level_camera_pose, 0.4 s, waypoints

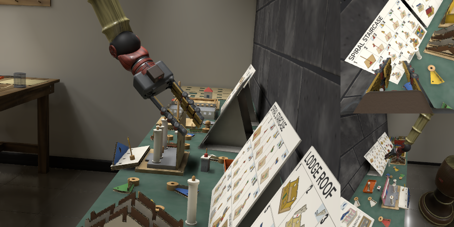R 56 228 1082, 63 64 -44, -77 45 -45, 37. Camera 441, 1 19 98, 100 -4 0
R514557520563564456423545455037

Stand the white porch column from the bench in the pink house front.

R511574504537551423409505460037
